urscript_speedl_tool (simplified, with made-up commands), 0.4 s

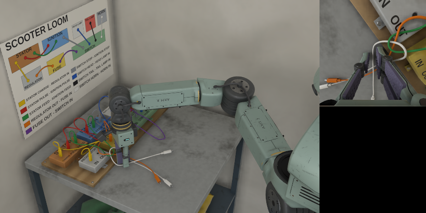R -128 867 969, 0 100 -1, -40 1 92, 14. Base. Camera 892, -1 56 83, 100 1 0

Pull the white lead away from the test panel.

speedl(in_tool([0.000, 0.001, 0.004, -0.02, -0.01, 0.00]), a=5)
rq_move(255)
set_base([0.000, 0.000, 0.000])
